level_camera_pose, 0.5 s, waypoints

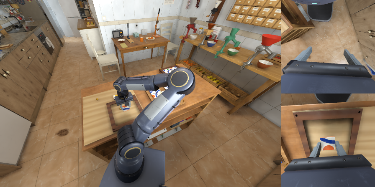R -110 571 397, -1 100 -1, -90 -1 -44, 48. L -462 343 -175, 0 100 0, -20 0 -98, 110. Base. Head -79 47. Camera 666, 0 73 68, 100 0 0
R473643349499600499410499456048 L384586206500600500480500402110 B500500500 E500500

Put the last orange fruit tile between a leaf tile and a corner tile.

R512643383500600500409500459039 L385586206500600500480500402110
